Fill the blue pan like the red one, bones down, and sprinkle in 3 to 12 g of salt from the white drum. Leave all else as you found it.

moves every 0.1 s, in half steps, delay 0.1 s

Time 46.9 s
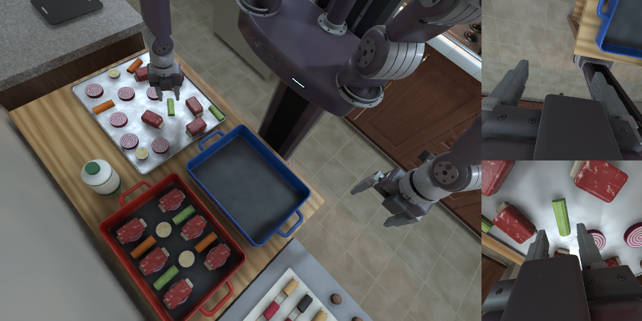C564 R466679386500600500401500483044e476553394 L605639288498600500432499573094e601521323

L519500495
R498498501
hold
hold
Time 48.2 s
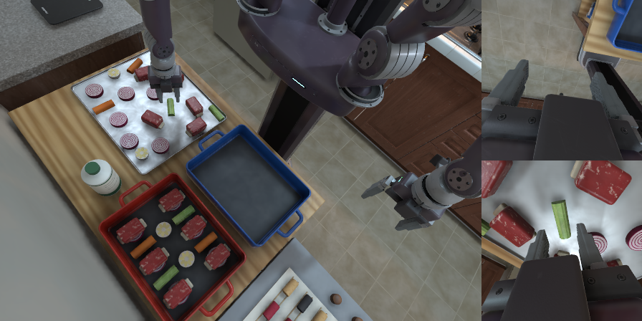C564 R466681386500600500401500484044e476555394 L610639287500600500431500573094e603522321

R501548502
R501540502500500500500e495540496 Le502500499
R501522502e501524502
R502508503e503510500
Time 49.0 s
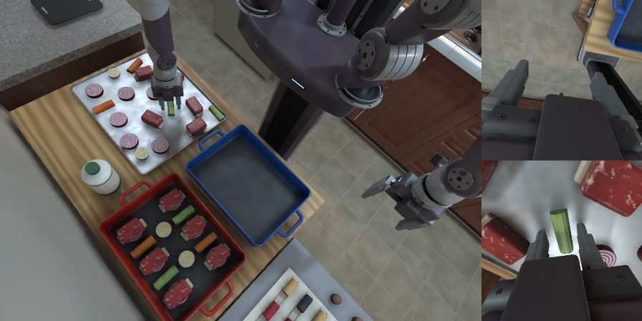C564 R466691386500600500401500483041e474565392 L610639287500600500431500573094e603522322

R501500502
hold
hold
hold
R501486502
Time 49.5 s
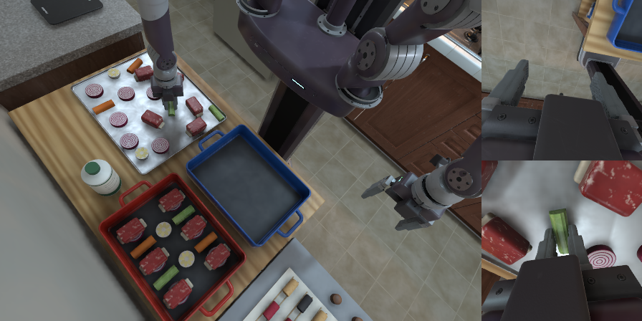C564 R466691386500600500401500483021e474565392 L610639287500600500431500573094e603522322

R500466500
R502440496e524446512
R510422490e540432510
R526424468500504500500
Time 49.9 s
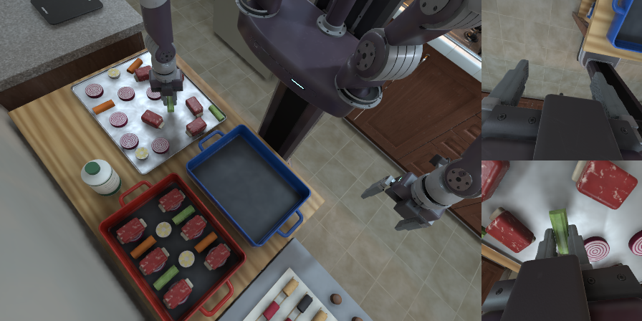C564 R467681385500600500401500483021e476558393 L610639287500600500431500573094e603522322

R542440446500510500500
R553464427502518499500
R560482417502528499500
R563494412499532498500
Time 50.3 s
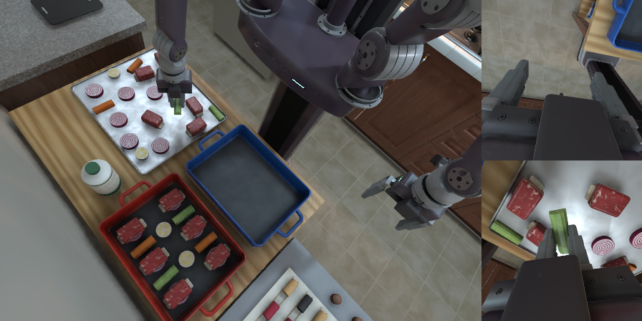C564 R476670372499600501400499494021e488547388 L610639287500600500431500573094e603522322

R565498410497534500500
R565500413499532498500
R565500410499534498500
R563500412497534500500
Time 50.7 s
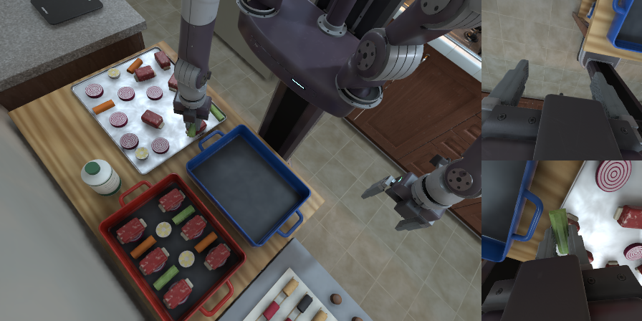C564 R491670352499600501402499519021e501548376 L610639286500600500431500573094e603522322

R565500410497534500500
R565500410499534498500
R565498408499534498500
R565500410497534500500
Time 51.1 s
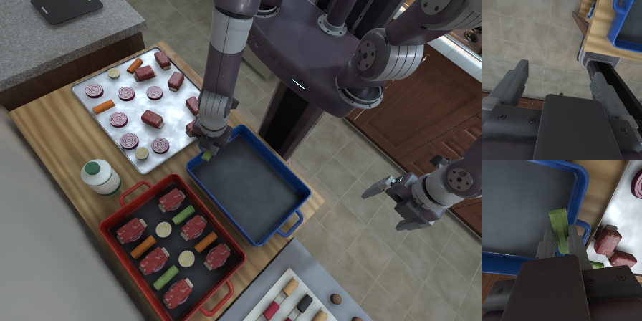C564 R506670333499600501410499543021e513552367 L610639286500600500431500573094e603522322

R565500410497534500500
R565500410499532498500
R565500410499532498500
R561502416497526500500
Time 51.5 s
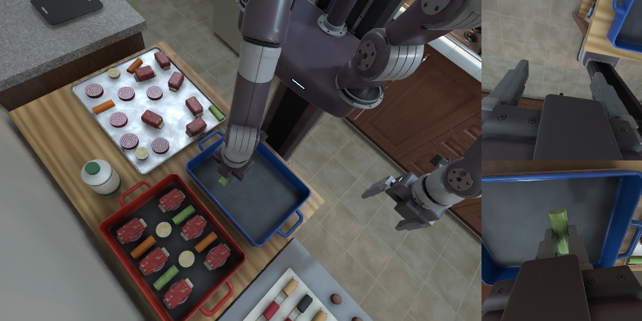C564 R520670313500600501423499564021e523559359 L610639286500600500431500573094e603522322

R555506423497518500500
R539508445
R526510468
R512506486497502500500
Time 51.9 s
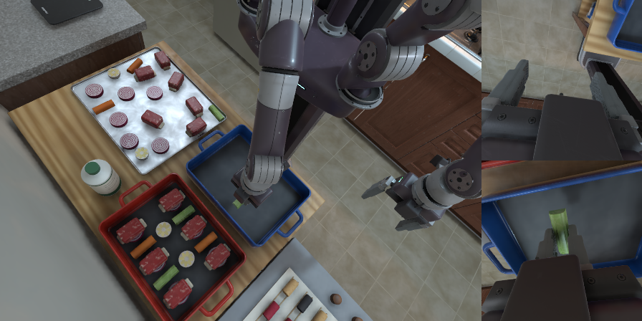C564 R531671299500600501431499572021e530570354 L610639286500600500431500573094e603522322

hold
hold
hold
hold
hold
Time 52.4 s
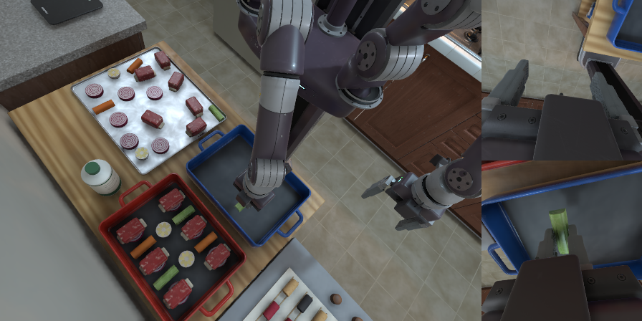C564 R532672298500600500431500573021e531573353 L610639287500600500431500573094e603522322

R502506499
R504518495
R504536492
R503554490
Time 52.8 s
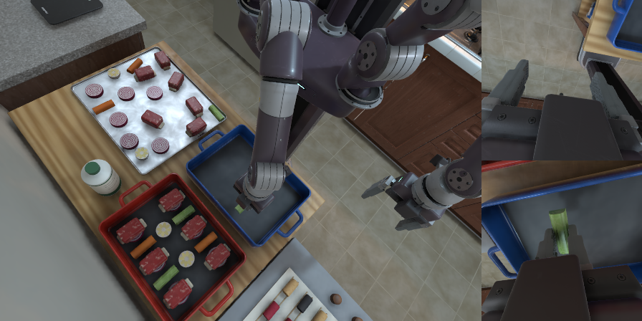C564 R532675296500600500431500573021e531575352 L610639287500600500431500573094e603522322

R502556493
R503554500
R500536503
R500522503
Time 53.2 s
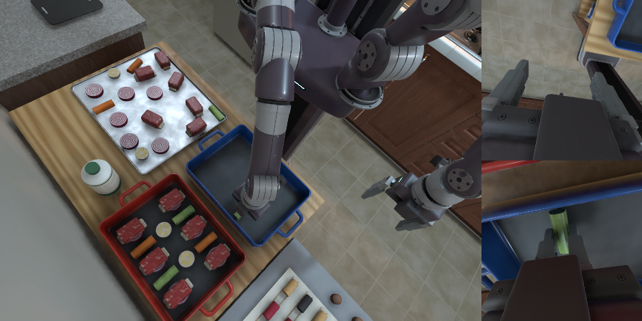C564 R533687295500600501431499573021e532588351 L610639286500600500431500573094e603522322

R500512503
R501508504
R500504503
L500498503
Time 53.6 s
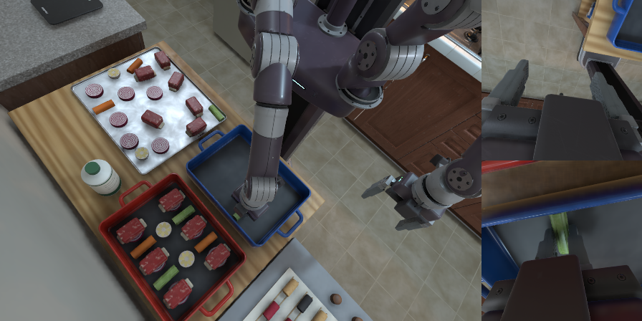C564 R533690295500600500431500573021e532591351 L610639287500600500431500573094e603522322

hold
hold
R500498503
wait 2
R500498503
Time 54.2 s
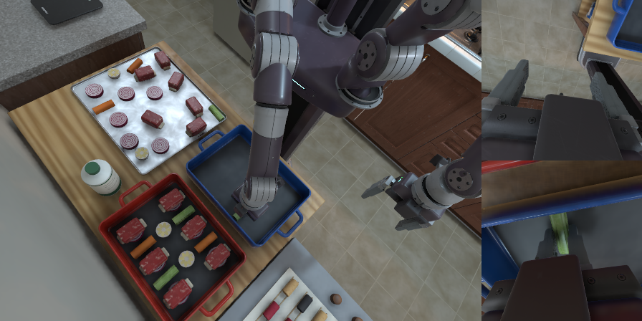C564 R533690295500600500431500573021e532591351 L610639286500600500431500573094e603522322

R500498503500500500510
hold
hold
R500490503
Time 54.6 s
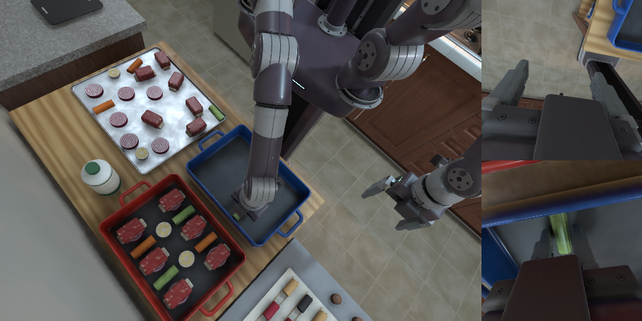C564 R533690295500600500431500573031e531591351 L610639287500600500431500573094e603522322

R501478504
R498454507
R493430510
R476424521
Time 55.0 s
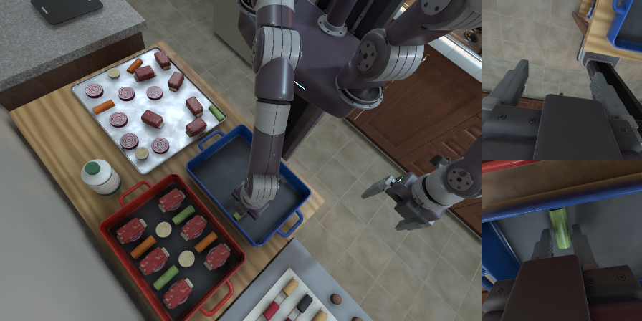C564 R532685295500600500431500573031e531586351 L610639286500600500431500573094e603522322

R452434536
R433454551
R420474561502502499513
R415488567
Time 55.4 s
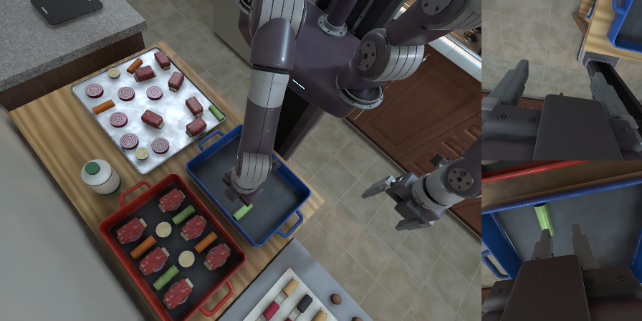C564 R523671302500600499431500573031e526569355 L610639287500600500431500573094e603522322

R414494568
R412496567
R414498565501502502500
R414500568
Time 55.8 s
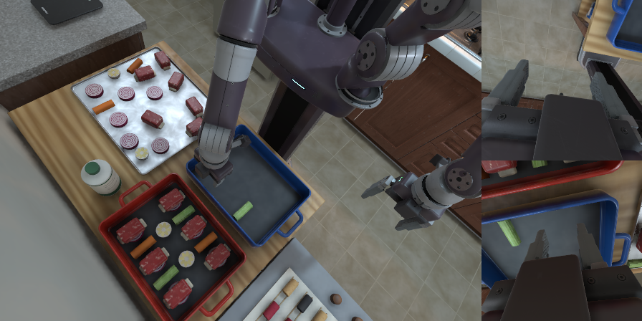C564 R503670315501600500432501573044e514561360 L610639287500600500431500573094e603522322

R412498567
R414498565500502500500
R414498565
R414498565
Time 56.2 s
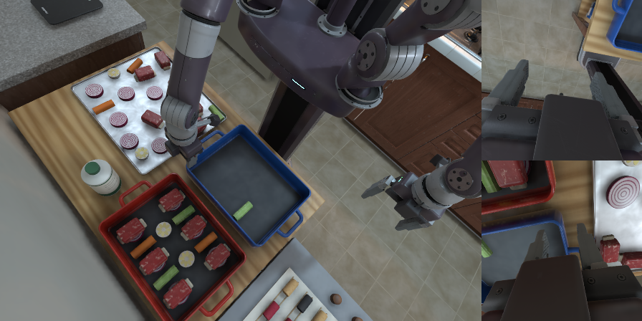C564 R484670329501600499433501574044e501557367 L610639287500600500431500573094e603522322

R412500567
R412500567501502502500
R414498565
R414498565
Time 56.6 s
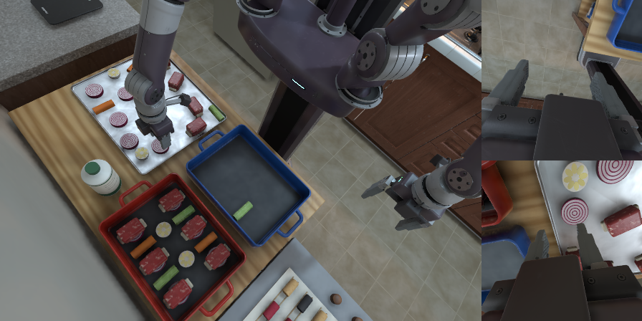C564 R464670342501600499434501575044e488557376 L610639287500600500431500573094e603522322

R414500565
R414500565501502502500
R411498565
R411500565
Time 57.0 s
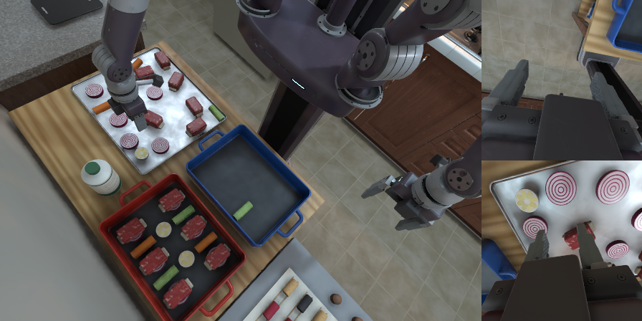C564 R445670356501600500434501575044e477559385 L610639287500600500431500573094e603522322

R411500565
R414502565500502500500
R416508564
R422522557
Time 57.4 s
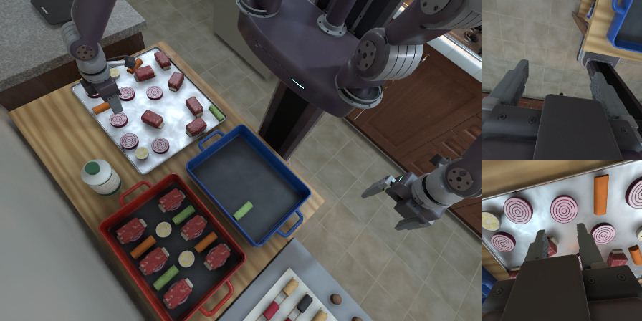C564 R425670370501600500435501576044e467564394 L610639287500600500431500573094e603522322

R435538550
R457542533
R479536516
R494522505
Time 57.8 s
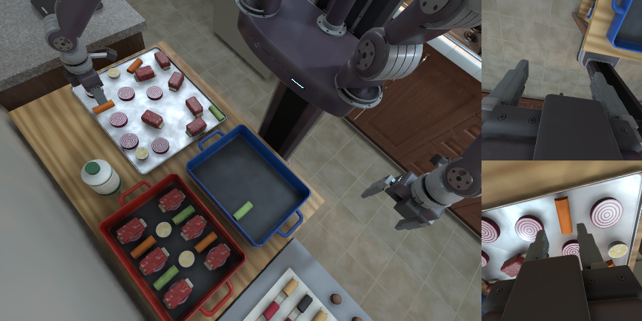C564 R411677379502600500435501576044e460576401 L610639287500600500431500573094e603522322

hold
hold
R501498502
hold
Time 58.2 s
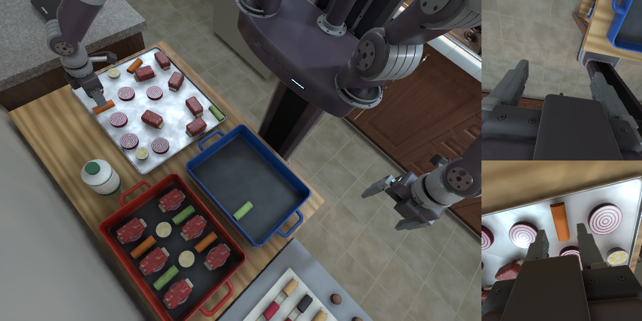C564 R410680380501600500435500576044e459579401 L610639287500600500431500573094e603522322

R503508500
R504518499
R504530499500500503500
R503540500
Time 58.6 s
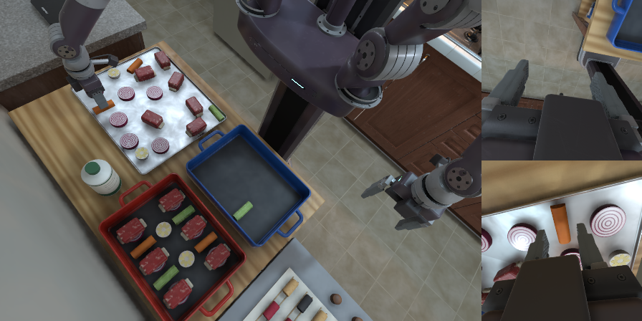C564 R411683379500600500435500576044e459581400 L610639287500600500431500573094e603522322

R501536502
R501524502500500500500
R501512502
hold
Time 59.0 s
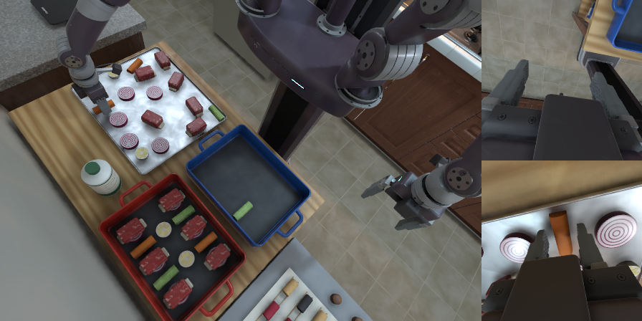C564 R411691380500600500435500576044e459587400 L610639287500600500431500573094e603522322

hold
R501498502500500500475
hold
hold
hold
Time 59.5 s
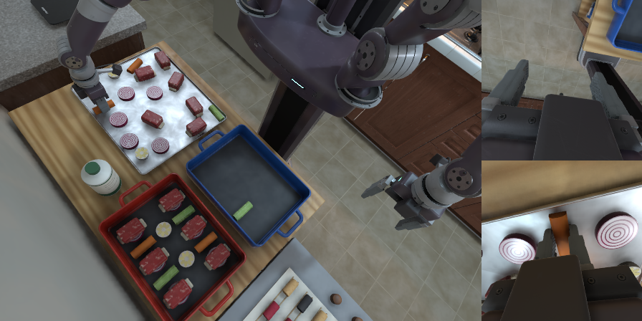C564 R411691379500600500435500576023e459588400 L610639287500600500431500573094e603522322

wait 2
R501484502
R503464500
R506438498
R518420494
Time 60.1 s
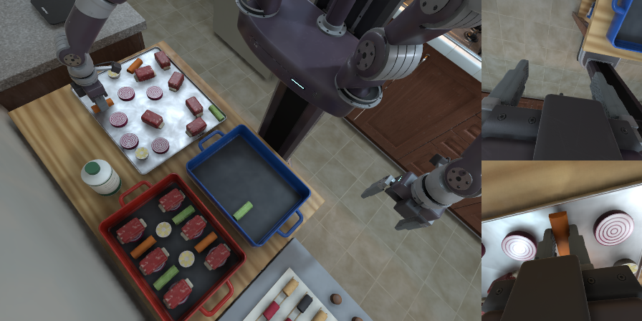C564 R411687379500600500435500576023e459584400 L610639287500600500431500573094e603522322

R542422483
R569438472
R588462463
R598480458
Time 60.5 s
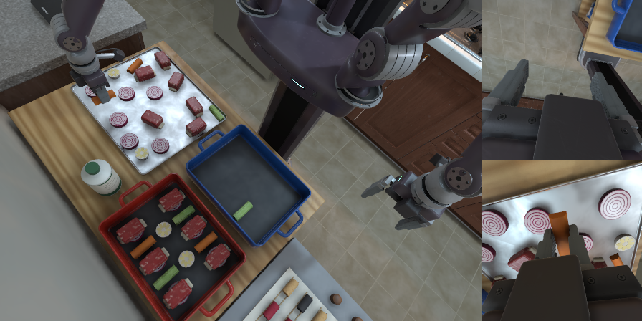C564 R420672376499600500435499576023e464566398 L610639287500600500431500573094e603522322

R604492456
R604498456499498498500
R606500454
R607498456
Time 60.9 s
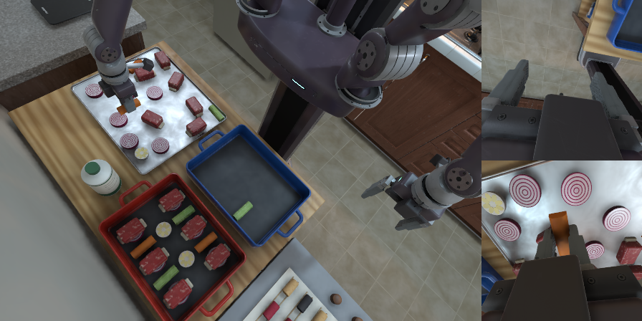C564 R441670366499600500435499576023e475556390 L610639287500600500431500573094e603522322

R606498457
R603500457500498497500
R604500456
R606500457
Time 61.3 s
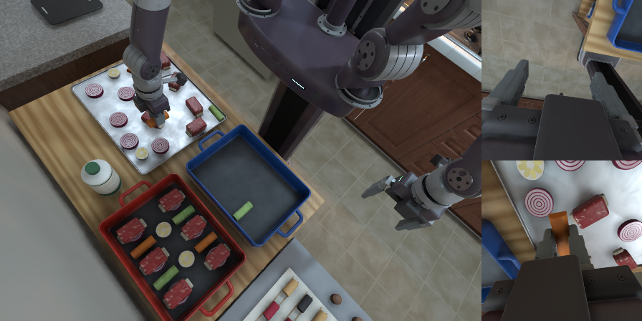C564 R464670357499600500434499575023e487552382 L610639287500600500431500573094e603522322

R604498456
R604498456499498498500
R604500456
R603500457
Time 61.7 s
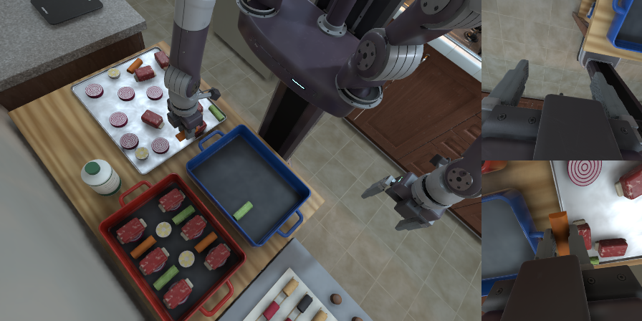C564 R488670347499600501433499575023e502550374 L610639287500600500431500573094e603522322

R603500457
R602500455499498498500
R604500456
R604498456
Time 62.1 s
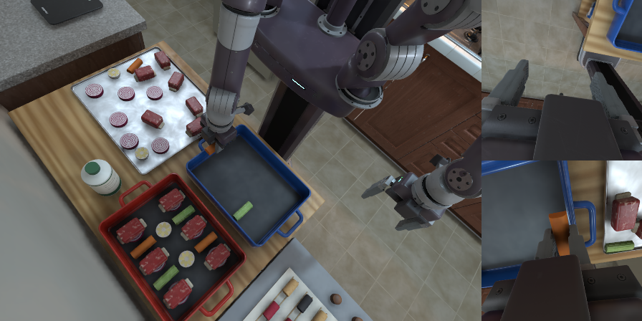C564 R510670337499600500433499574023e517551368 L610639287500600500431500573094e603522322

R603498454
R603500457499498498500
R603504457
R602510455
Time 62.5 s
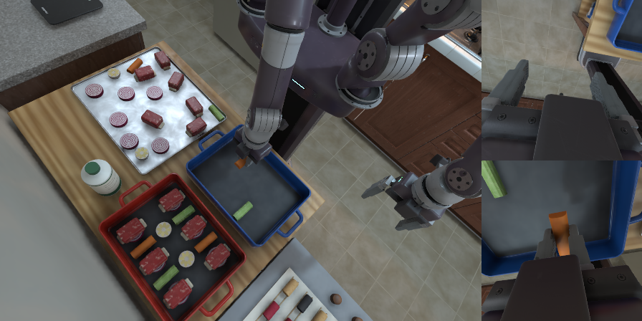C564 R533670328499600501432499573023e532553364 L610639287500600500431500573094e603522322

R593528460
R577546466
R551564478
R527576492
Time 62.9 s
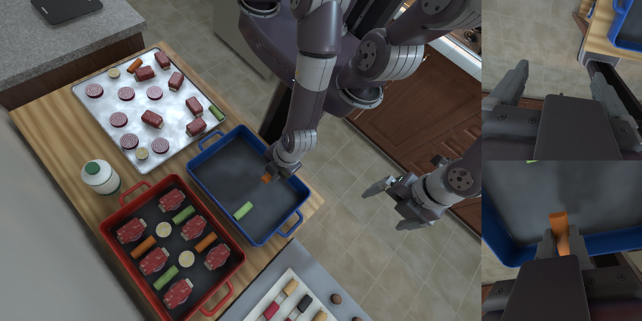C564 R554676319499600501432499573023e545563360 L610639287500600500431500573094e603522322

R510562497
R503540500
R500522503
R498512504
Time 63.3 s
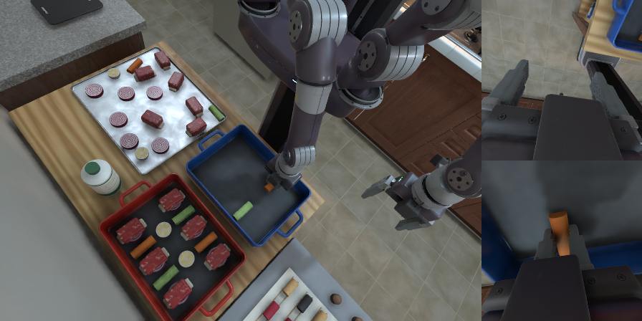C564 R557689317500600500432500573023e548575357 L610639287500600500431500573094e603522322

hold
hold
hold
R500500503498500501510
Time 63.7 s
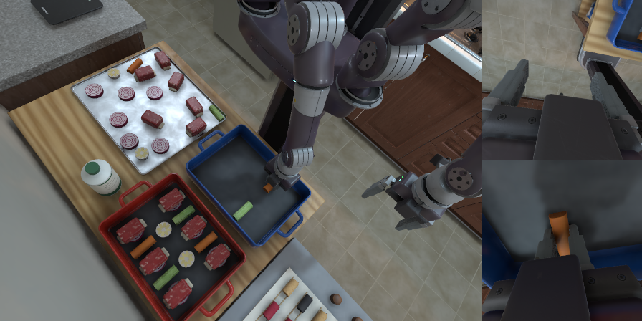C564 R557690318500600500432500573023e547576357 L610639287500600500431500573094e603522322

R500500503498500501508
R501500502
hold
R500492503
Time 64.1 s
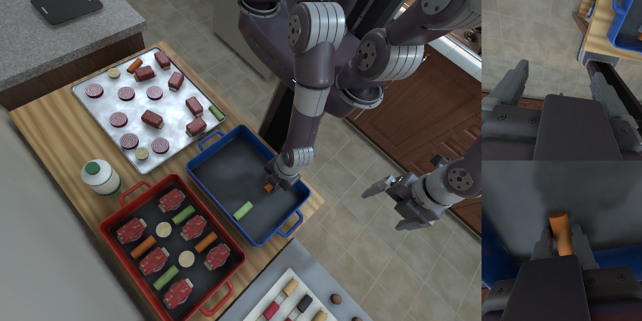C564 R557691318500600500432500573031e548577357 L610639287500600500431500573094e603522322

R498478501
R497456502
R495432506
R482424519
